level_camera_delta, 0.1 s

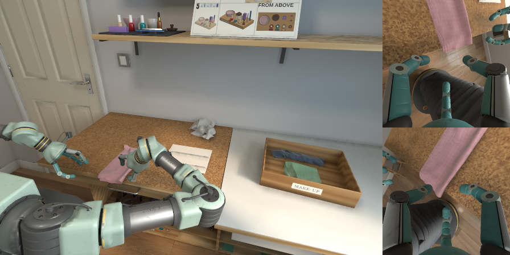R -258 594 721, -49 75 45, 80 59 -12, 62, tips 0 -39 146, 34 19 147, -34 19 147. L -488 593 732, 64 76 10, 77 -64 -4, 74, tips 0 45 147, 39 -23 147, -39 -22 146. Base. Camera 666, 0 47 88, 100 -1 0

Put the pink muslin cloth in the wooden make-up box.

R498507489510490499499t500501500i500500500m500500500 L503507499515514496501t500500500i500500500m500500500 B500500500
